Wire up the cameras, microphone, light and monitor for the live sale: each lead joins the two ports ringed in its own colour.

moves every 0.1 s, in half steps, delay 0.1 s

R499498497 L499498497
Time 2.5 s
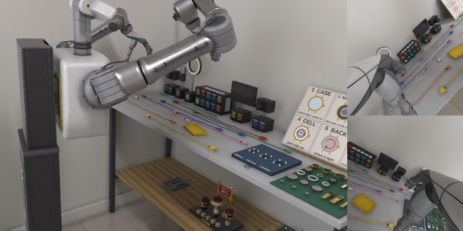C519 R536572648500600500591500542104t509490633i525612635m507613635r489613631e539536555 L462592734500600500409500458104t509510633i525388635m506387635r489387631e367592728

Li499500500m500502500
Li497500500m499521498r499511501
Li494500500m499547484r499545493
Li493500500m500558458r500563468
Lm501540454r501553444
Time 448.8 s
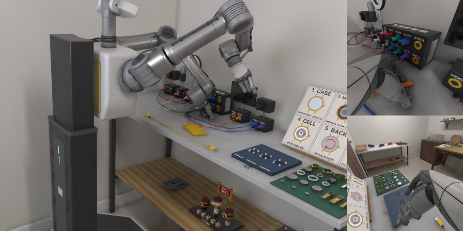C519 R596604636558581493487501401016t516528622i518574623m507547580r489543572e557523595 L564666730557582510518500402010t517468622i518430623m507453580r489456572e494564732

Lt500501501
Lt500500501i500501501
Lt500496501i500504501
hold
Lt501496500i500505500
Lt501495500i501505500
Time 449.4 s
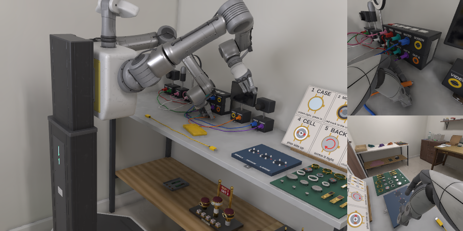C519 R596604636558581493487501401016t516528622i518574623m507547580r489543572e557523595 L564666730557582510518500402005t517464622i519433624m507453580r489456572e494564732

hold
Lt500496501i500504501
Lt500499500i500502500
L497504501t500494498i500506497m500500497r500500498
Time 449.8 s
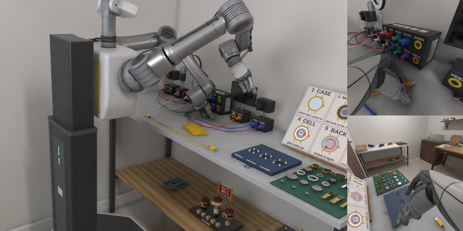C519 R596604636558581493487501401016t516528622i518574623m507547580r489543572e557523595 L564666730557582510518499402000t518461622i519437624m507453580r489456572e494563732

Lt501490496i502511495r500500497
L498502499t501489496i502511495m500500496r500500497
L498496499t501489497m500500497r500500497
L497488501t501489497m500500497r500500497
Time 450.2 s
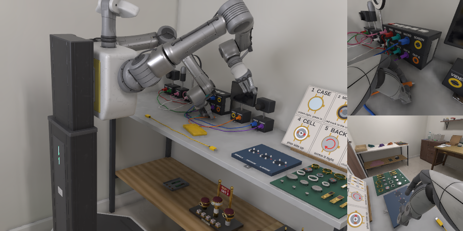C519 R596604636557582493487501401016t516528622i518574623m507547580r489543572e557523595 L564667730557582510518499402000t518461621i520439623m507453577r489456568e494564732

L496480499t501491497i501508496m500500497r500500497
L493474496t500495498i500505498m500500497r500500497
L489470494i500504498m500500497r500499497
L489470494t500496499m500500497r500499497
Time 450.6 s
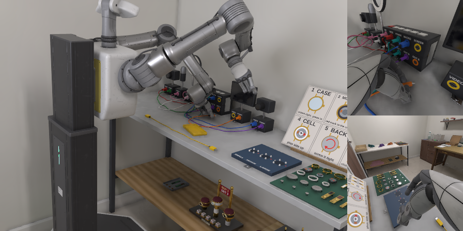C519 R596604636557582493487501401016t516528622i518574623m507547580r489543572e557523595 L564663729557582510518499402000t518461622i519438624m507453573r489456565e493560732

L492480497i501505498m500500497
L496492499m500499498r500499499
hold
hold
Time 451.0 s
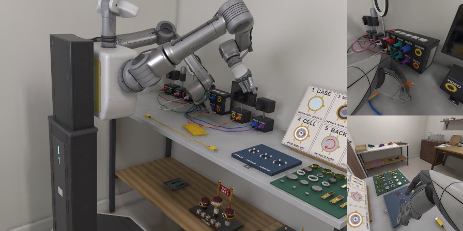C519 R596604636557582493487501401016t516528622i518574623m507547580r489543572e557523595 L563659728557582510518499402000t518461622i519438624m507452569r489455562e493558732

L489486501499492502500t500493498i501507497m500500501
L484476503499484504500t501488495i502512494
L484474505498476506500t502482492i504517490
L485482507497470508500t501483493i503516491m500500499r500499499
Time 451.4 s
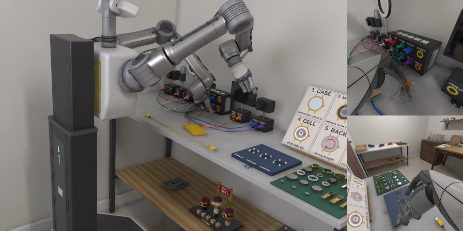C519 R596604636557582493487501401016t516528622i518574623m507547580r489543572e557523595 L561657729554583514526499403000t518460622i519439623m507452570r489454562e492556732

L489490509497466508500t502481492i504517490
L490496509497466508500t501482492m500499498r500499499
L490498509497468509500t502481492r500500499
L492498512496468507500t502482492
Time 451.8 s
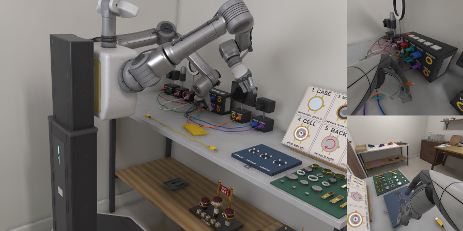C519 R596604636557582493487501401016t516528622i518574623m507547580r489543572e557523595 L559655731545586524548500412000t518460622i519440623m507451568r489453561e494560731

L504502520496472505500t501483493i503515492
L516508529496480505500t502481492i504517491
L525514532499490502500t502478489i504520488
L530514531t503474487i505523485
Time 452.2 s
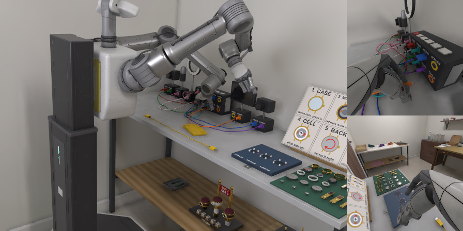C519 R596604636558581493487501401016t516528622i518574623m507547580r489543572e557523595 L561656736536589529563500422000t518460622i519440623m507451568r489453560e496566730

L531516527t503471484i506526482
L526514524t504468482i507528479
L514508515500500500500t505465479i508532475
Lt505465479
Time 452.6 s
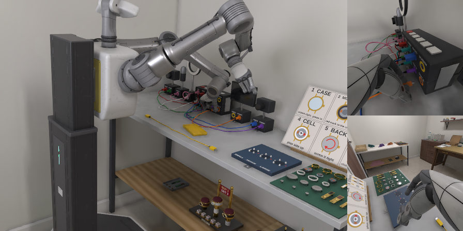C519 R596604636557582493487501401016t516528622i518574623m507547580r489543572e557523595 L567660742536589530564500423000t518459622i519439623m507451568r489453560e497572728

Lt504467480i507531477
Lt503471485i506527482m500500498r500499499
Lt503476488i505523486m500499497r500499498
L503498503498502499500t502481492i504518490
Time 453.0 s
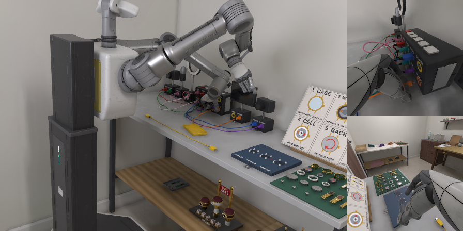C519 R596604636557582493487501401016t516528622i518574623m507547580r489543572e557523595 L567660742535589530564500423000t518459622i519439623m507451567r489453560e497572728

L508498507497502501500t502482492i503517491m499500500
L509498510497502501500t502482492m500501501r500500501
L508498509t502480491i504518490m500501502
L506498508t503477488i503522486
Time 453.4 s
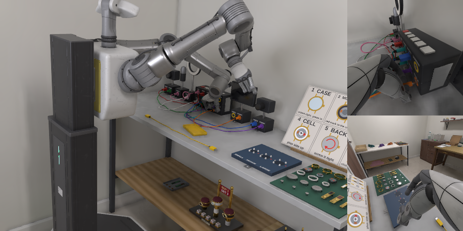C519 R596604636557582493487501401016t516528622i518574623m507547580r489543572e557523595 L569660743535589528563500422000t518460623i521440624m507451566r489453559e497573728

L504498508t503473486i504525483r500501501
L506498508t504470484i507528481
L508498509t504467481i507530477
Lt505464478i508532474
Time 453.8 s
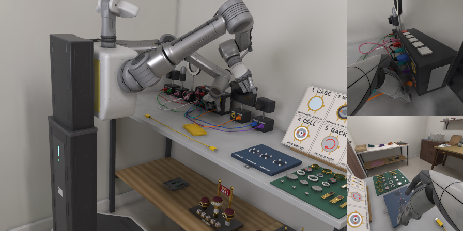C519 R596603636558581493487501401016t516528622i518574623m507547580r489543572e557523595 L570660744535589529563500422000t518459622i519439623m507451567r489454560e498574727

Lt505464478i508533474
Lt505465478
Lt505465478
L503498510t505465478
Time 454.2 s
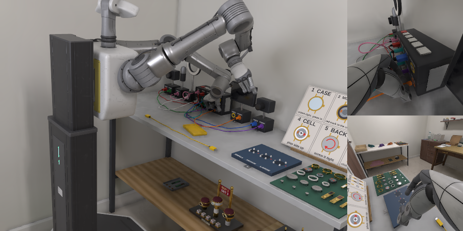C519 R596604636558581493487501401016t516528622i518574623m507547580r489543572e557523595 L570660744535589529563500422000t518459622i519439623m507451567r489454560e498574727

L505498510t505465478
L508498513t505465478
L510498514t505465478
L512498515t505465478
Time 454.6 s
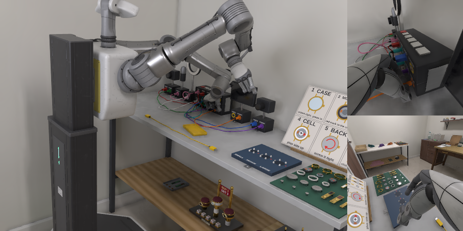C519 R596603636558581493487501401016t516528622i518574623m507547580r489543572e557523595 L571660744535589529563500422000t518458622i519439623m507451567r489454560e498575727

Lt505465478
Lt505465478
Lt505465478
Lt505465478
L505498510t505465478
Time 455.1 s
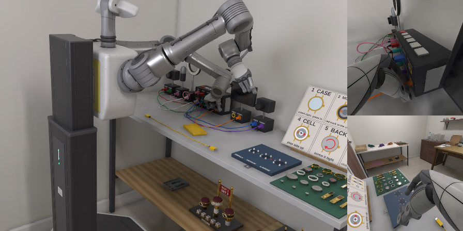C519 R596603636558581493487501401016t516528622i518574623m507547580r489543572e557523595 L572660745535589529563500423000t518458622i519439623m507451567r489454560e498575727

L500498506t505465478
L495496502t505465478
L494496500t505465478
Lt505465478
Lt505465478
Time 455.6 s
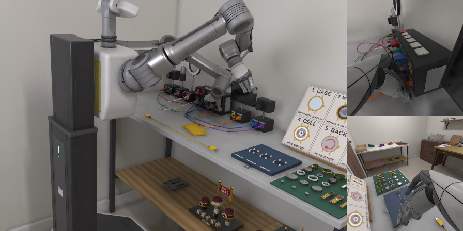C519 R596604637557582493487501401016t516528622i518574623m507547580r489543572e557523595 L571660745535589529563500423000t518458622i519439623m507451567r489454560e498574727

Lt505465478
Lt505465478
Rt500499500i500501500 Lt503472485i506527482
L497498501t501490496i502510495
L498498499501500498500t500501500i500499500
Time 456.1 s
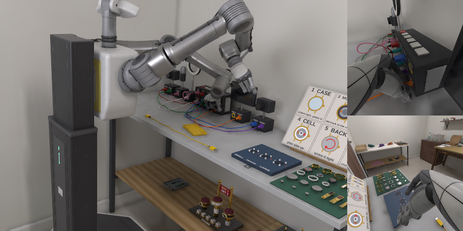C519 R596604636557582493487501401017t516527622i518574623m507547580r489543572e557523595 L571660744535589529563500422000t518459623i519439624m507451567r489454560e498574727

hold
R496500499 L496496499t500501500
R490506492 L492484493i500500499
R482512483 L485470482t500503500i500498500
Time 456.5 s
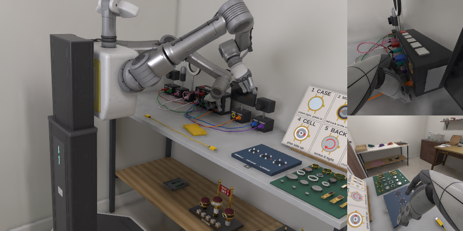C519 R596604636557582493487501401017t516527622i518575623m507547580r489543572e557523595 L571660744536589530563500423000t518460623i519437624m507451567r489454560e498573727

R476514477 L483468463t499507500i499493500m500501504r500501503
R475514475 L484470448t499510500i499490500m500502507r500502506
R477514475 L481458449t499509500i499491500m500502508r500503507
R478516478 L477438461i499495500m500501508r500502507
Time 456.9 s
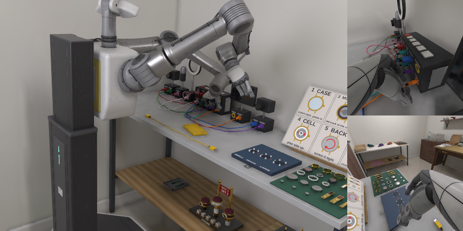C519 R591608631558581493487501401017t516527622i518575623m507547580r489543572e557524591 L568652735536588529563500422013t516469623i518428624m507453574r489456566e497566726

R475514479 L473424474
R474514478e501502496 L467420480m500499503r500500503
R476514477 L452424492500494500500m500499502
R476514477 L434436503500490500500
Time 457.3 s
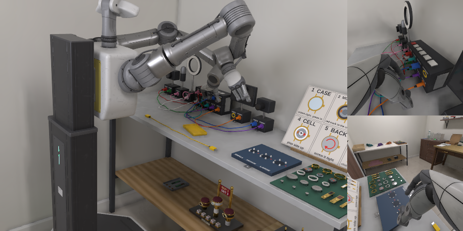C519 R587611627558581493487501401017t516527622i518575623m507547580r489543572e558524589 L562638730537588529563500422016t516472623i517426624m507453579r489457571e493552728

R476516477 L415458520501484498500
R476516477500502500500 L403476530503480499500
R474518478 L399484537503478499500e460468543
R472520478498502499500 L399486537503478499500
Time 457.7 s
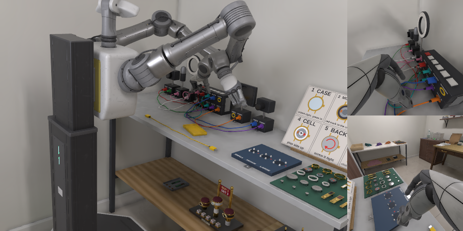C519 R583615622558581493486501401017t516527622i518575623m507547580r489543572e558526586 L545630735535587534571499430016t516472623i517426624m507453580r489457571e484542737

R470524477498504499500 L397486537503478499500
R467528480500508500500 L397486537503478499500
R463534485500512500500 L396486539504478499500
R458540492500516500500 L396486539504476499500
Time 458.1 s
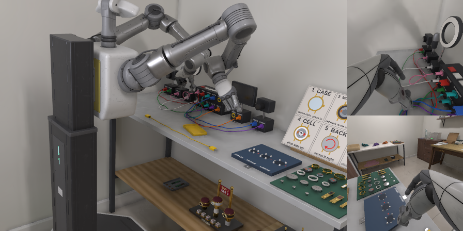C519 R576621617558581490482501402017t516527622i518575623m507547580r489543572e560529588 L524627742531586541581499441016t516472623i517426624m507453580r489457571e473536747

R459544503499520502500 L397486537503476499500
R459544514499524502500e519528561 L399486537502478501500
R461544521500526500500e519530563 L397486537504478501500e442482535
R463544523502526501500 L397486537504478499500e438482534
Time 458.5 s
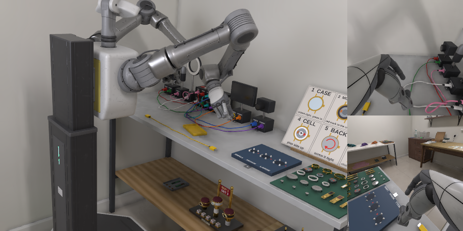C519 R568630618556581481467500405017t516527622i518575623m507547580r489543572e564534599 L503624750525584547589499454016t516472623i517426624m507453580r489457571e461532756

R465542522502526501500e527554539 L397484537504478499500e433486534
R464542524502528501500e527562532 L397484537504476501500e431490536
R466544524502528501500 L399486535504476501500
R466544524501526503500 L406488534504478499500
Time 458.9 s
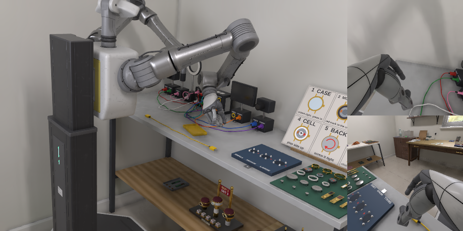C519 R561640623551581470449501414017t516527622i518575623m507547580r489543572e569545607 L481621758519583553595499468017t516472623i517426624m507453580r489457571e445528763

R465544522501526503500 L423490529504482499500
R465544522500526500500 L440492520502488501500
R467544523500526500500 L467496510501492503500
R470542521502526501500 L489498502
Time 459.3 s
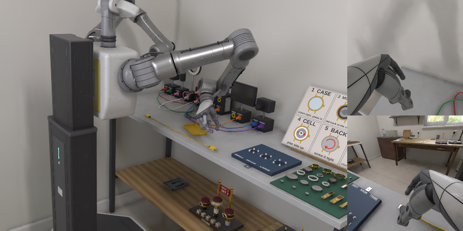C519 R553649628544581461433500425017t516527622i518575623m507547580r489543572e571555615 L467619764514582556598499478017t516472623i517426624m507453580r489457571e435528768

R473538518502522501500
R478530514502518501500 L501498498500500500500
R485516507502510501500
hold
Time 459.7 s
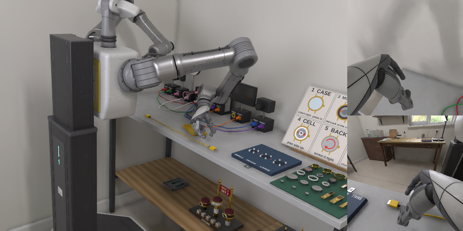C519 R548657632537581454422500437017t516527622i518575623m507547580r489543572e572561619 L467619764512582557598499479017t516472623i517426624m507453580r489457571e435528768

hold
hold
hold
hold
R501500498
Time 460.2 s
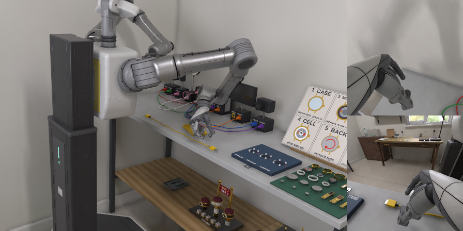C519 R548657631537581455423500437017t516527622i518575623m507547580r489543572e572561618 L466619764512582557598499479017t516472623i517426624m507453580r489457571e435528768

hold
hold
hold
R512508483500502500500t500501500i500499500
R524520468
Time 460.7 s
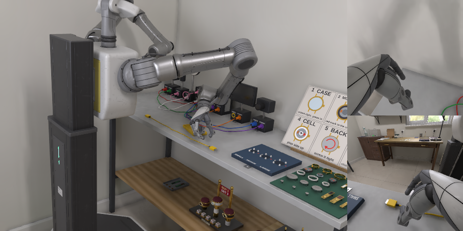C519 R549658630537581455422500437017t516527622i518575623m507547580r489543572e573561617 L466619764512582557598499479017t516472623i517426624m507453580r489457571e435528768

R528528461e510524463
R524530466502502501500e512534460
R513532479e510534478
R505528491
